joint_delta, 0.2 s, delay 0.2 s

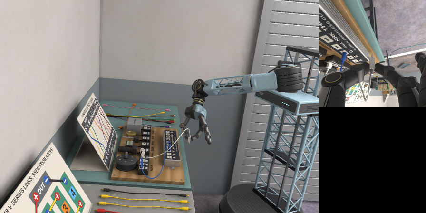R joints -49 82 -73 116 -56 -90 -26, 749 105 959, 40 48 -78, -72 70 6, 5, tips 0 -17 175, 30 98 175, 0 11 177, -30 95 176. Torso joints 625. Base. Camera 1529 1372 1612, -40 -86 -32, -92 39 8

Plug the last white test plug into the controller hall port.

R654521494290417401413495t500522489i500498501m500468482r500499500 B500500500
